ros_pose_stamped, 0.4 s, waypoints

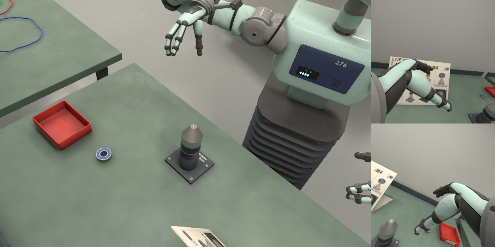R 411 -335 347, 48 23 -85, 84 -38 38, 81, tips 13 -10 103, 18 89 104, 3 90 105. L 563 95 348, 0 -84 -55, -100 5 -8, 81, tips 13 10 103, 18 -89 104, 3 -89 105. Base. Camera 993 -79 806, -61 -25 -75, -46 88 8
right_pose: {position: {x: 0.4108, y: -0.3351, z: 0.3471}, orientation: {x: 0.786, y: 0.553, z: 0.273, w: 0.047}}
right_gripper: {position: 0.0806}
right_thumb: {thumb_x: 0.0126, thumb_y: -0.0103, thumb_z: 0.1033}
right_index: {index_x: 0.0178, index_y: 0.0890, index_z: 0.1043}
right_middle: {middle_x: 0.0034, middle_y: 0.0896, middle_z: 0.1053}
left_pose: {position: {x: 0.5630, y: 0.0953, z: 0.3480}, orientation: {x: 0.592, y: -0.650, z: 0.351, w: 0.321}}
left_gripper: {position: 0.0806}
left_thumb: {thumb_x: 0.0127, thumb_y: 0.0103, thumb_z: 0.1033}
left_index: {index_x: 0.0178, index_y: -0.0890, index_z: 0.1043}
left_middle: {middle_x: 0.0034, middle_y: -0.0895, middle_z: 0.1053}
base: {forward: 0.0000, left: 0.0000, turn_left: 0.000}

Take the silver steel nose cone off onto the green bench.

right_pose: {position: {x: 0.4309, y: -0.2802, z: 0.2966}, orientation: {x: 0.645, y: 0.746, z: 0.139, w: 0.090}}
left_pose: {position: {x: 0.5629, y: 0.0957, z: 0.3484}, orientation: {x: 0.591, y: -0.651, z: 0.352, w: 0.321}}
base: {forward: 0.0000, left: 0.0001, turn_left: 0.000}
